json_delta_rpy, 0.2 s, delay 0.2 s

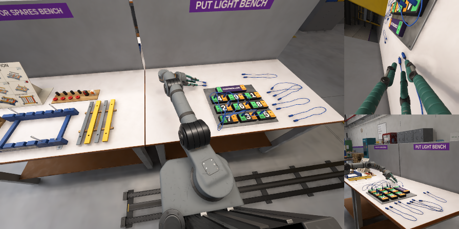R 767 -144 46, 18 -88 -44, -89 5 -46, 29. Base. Head -8 55. Camera 11 160 714, 57 -8 -82, -14 -99 0

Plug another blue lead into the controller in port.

{}
